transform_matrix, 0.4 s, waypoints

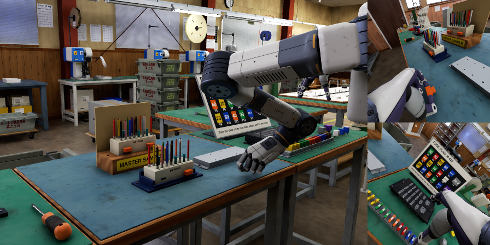R 356 -472 208, 0 0 -100, 100 0 0, 96, tips 15 -12 123, 21 106 124, 4 106 125, -13 107 122, -28 104 102. L 399 43 14, 41 -10 -91, -35 -94 -5, 12, tips 18 -28 106, 18 -65 107, 7 -44 63, -10 -42 57, -22 -41 52. Base. Camera -24 963 372, 58 -79 -20, -80 -59 2
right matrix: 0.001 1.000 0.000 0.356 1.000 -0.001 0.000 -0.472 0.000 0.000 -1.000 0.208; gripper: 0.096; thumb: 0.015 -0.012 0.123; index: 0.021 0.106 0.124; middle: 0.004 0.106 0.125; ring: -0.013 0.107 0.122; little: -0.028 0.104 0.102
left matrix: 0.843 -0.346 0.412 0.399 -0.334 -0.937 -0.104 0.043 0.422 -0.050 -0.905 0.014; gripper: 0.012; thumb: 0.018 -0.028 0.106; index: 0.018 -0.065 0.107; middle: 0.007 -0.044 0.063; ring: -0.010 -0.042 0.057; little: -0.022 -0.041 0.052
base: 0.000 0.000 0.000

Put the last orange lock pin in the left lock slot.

right matrix: 0.001 1.000 0.000 0.356 1.000 -0.001 -0.001 -0.471 -0.001 0.000 -1.000 0.209
left matrix: 0.863 -0.297 0.410 0.442 -0.286 -0.954 -0.088 0.125 0.417 -0.041 -0.908 0.021; gripper: 0.000; thumb: 0.017 -0.030 0.105; index: 0.018 -0.060 0.106; ring: -0.011 -0.042 0.056; little: -0.022 -0.042 0.051
